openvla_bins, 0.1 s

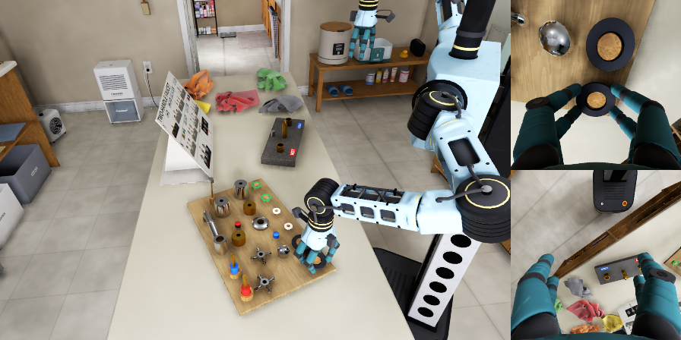R 377 -428 1198, 4 80 60, -50 54 -68, 112, tips 19 -66 131, 19 66 131, -19 66 131, -19 -66 131. L 160 236 895, 3 79 61, 80 -39 46, 38, tips 19 27 131, 19 -27 131, -19 -28 131, -19 27 131. Base. Camera 767, -4 -80 -61

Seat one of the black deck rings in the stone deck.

128 128 128 128 128 128 255 128 128 128 128 128 128 128 128 128 128 128 128 128 119 125 128 128 128 53 128 128 128 128 128 128 128 128 128 128 128 128 128 128 128
